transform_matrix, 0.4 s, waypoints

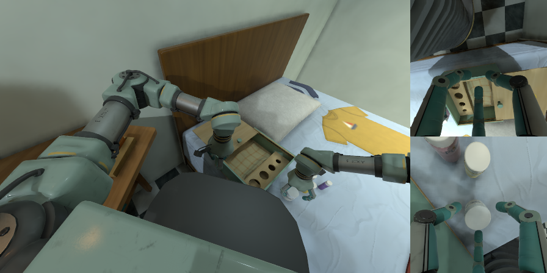R 412 -320 562, -6 -22 -97, -100 3 6, 72, tips 0 -44 147, 38 22 147, -38 22 146. L 387 42 718, 0 0 -100, 27 96 0, 30, tips 0 23 147, 20 -12 147, -20 -11 147. Base. Camera 100 19 1210, 62 17 -77, 26 -96 0
right matrix: -0.015 -0.998 -0.064 0.412 -0.976 0.029 -0.217 -0.320 0.219 0.059 -0.974 0.562; gripper: 0.072; thumb: 0.000 -0.044 0.147; index: 0.038 0.022 0.147; middle: -0.038 0.022 0.146
left matrix: -0.961 0.275 0.003 0.387 0.275 0.961 0.000 0.042 -0.003 0.001 -1.000 0.718; gripper: 0.030; thumb: 0.000 0.023 0.147; index: 0.020 -0.012 0.147; middle: -0.020 -0.011 0.147
base: 0.000 0.000 0.000

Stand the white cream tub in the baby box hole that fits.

right matrix: -0.015 -0.998 -0.062 0.412 -0.974 0.029 -0.224 -0.320 0.226 0.057 -0.973 0.545
left gripper: 0.031; thumb: 0.000 0.024 0.147
